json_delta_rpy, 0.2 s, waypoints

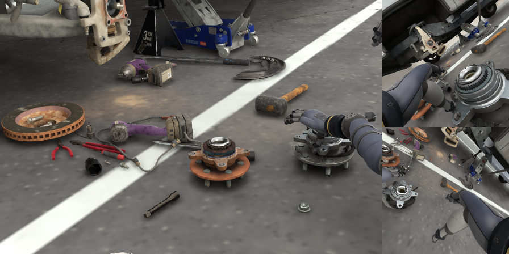R 592 -241 364, 0 0 -100, 100 0 0, 96, tips 15 -12 123, 21 106 124, 4 106 125, -13 107 122, -28 104 102. L 715 15 122, 57 -8 -82, -81 11 -58, 96, tips 14 10 124, 21 -106 124, 4 -106 125, -13 -107 122, -28 -104 102. Camera -196 1280 853, 68 -60 -41, -68 -73 -5

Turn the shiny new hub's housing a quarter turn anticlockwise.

{"right": {"position": {"x": 0.0, "y": -0.1, "z": 0.0}}, "left": {"position": {"x": -27.5, "y": -15.0, "z": -1.2}, "rotation": {"roll": 0.0, "pitch": 0.2, "yaw": 0.0}, "thumb": {"thumb_x": 2.0, "thumb_y": 7.0, "thumb_z": -2.0}, "index": {"index_x": 0.5, "index_y": -1.0, "index_z": -0.6}, "middle": {"middle_x": 0.0, "middle_y": 0.2, "middle_z": 0.0}}}
